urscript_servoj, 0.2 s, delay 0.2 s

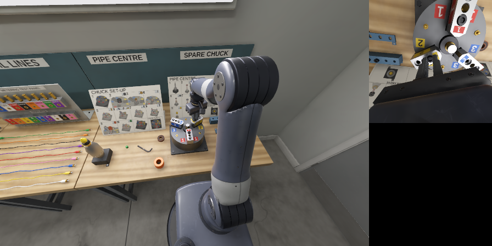R joints -5 31 87 0 62 160, 502 39 152, -1 0 -100, -42 91 0, 14. Torso joints 538. Base. Head -5 50. Camera 18 147 699, 64 -6 -77, -9 -100 0
servoj([-0.0850, 0.5427, 1.5192, 0.0018, 1.0859, 2.7910])
rq_move(223)
set_torso([0.538])
set_base([0.000, 0.000, 0.0000])
set_head([-0.0885, 0.8743])

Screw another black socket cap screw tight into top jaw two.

servoj([-0.0837, 0.5439, 1.5160, 0.0021, 1.0885, 2.9030])
rq_move(255)
set_base([0.000, 0.000, -0.0003])
